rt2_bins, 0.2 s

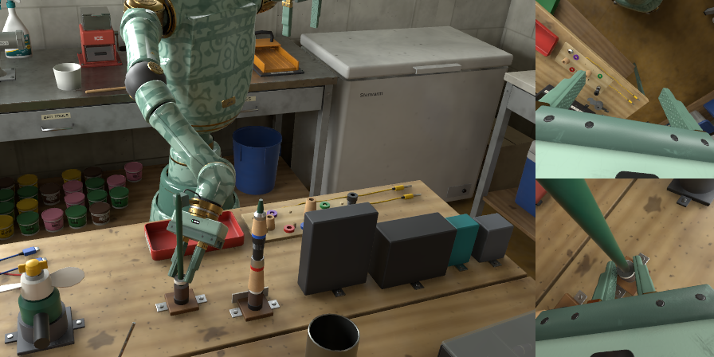R 590 -617 77, 19 -68 -71, -96 -26 0, 25. L 412 -18 430, 0 0 -100, 0 100 0, 110. Base. Camera 1258 -1224 827, -53 69 -50, 77 63 5

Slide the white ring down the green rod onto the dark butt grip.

0 127 128 123 128 128 128 164 128 128 128 128 128 128 0 128 128 128
